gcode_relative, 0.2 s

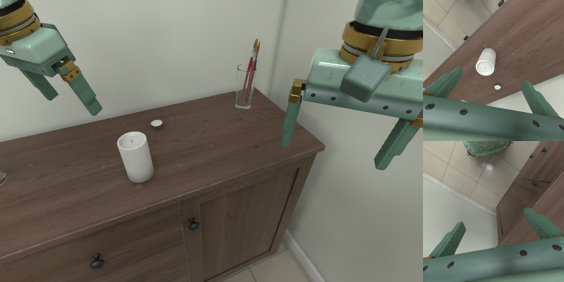R 474 -35 261, 0 0 -100, 0 100 0, 110. L 440 398 261, 22 -6 -97, 12 99 -4, 110. Camera 192 32 474, 71 28 -65, 37 -93 0

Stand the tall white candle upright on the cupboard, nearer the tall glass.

T2 G91 G1 X13.1 Y-5.8 Z-23.6 A-1.2 B-7.0 C-3.2 S110.0
